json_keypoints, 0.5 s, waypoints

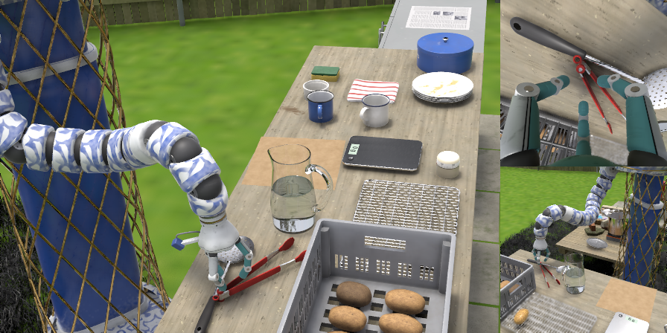R 720 160 62, 12 7 -99, -66 75 -3, 49, tips 0 -33 147, 28 16 147, -28 16 147. Camera 1876 -310 1120, -77 37 -53, 47 88 -8
{"arm": {"points": [706.0, 152.5, 180.9, 742.8, 134.3, 62.9, 697.5, 186.5, 61.0], "thumb": [0.0, -32.9, 146.6], "index": [27.9, 16.3, 146.8], "middle": [-28.3, 16.1, 146.8]}}

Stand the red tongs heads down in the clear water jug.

{"arm": {"points": [712.2, 154.9, 139.1, 749.2, 137.0, 21.2, 703.7, 189.3, 19.4], "index": [28.2, 16.5, 146.9], "middle": [-28.1, 16.5, 146.9]}}
